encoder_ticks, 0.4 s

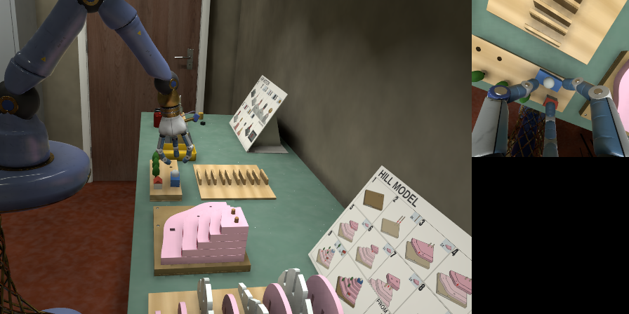R joints 6 28 23 117 -23 29 127, 491 104 115, 16 3 -99, -6 -100 -4, 44, tips 0 -30 147, 26 15 147, -26 15 147. Torso joints 596. Base. Camera 389 -1132 617, 22 90 -36, 98 -20 9
2114,2368,2312,3382,1786,2380,3496,44,0,-30,147,26,15,147,-26,15,147,596,0,0,2048

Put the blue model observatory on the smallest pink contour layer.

2113,2457,2327,3301,1775,2481,3488,38,0,-28,147,24,14,147,-25,14,147,596,0,0,2048
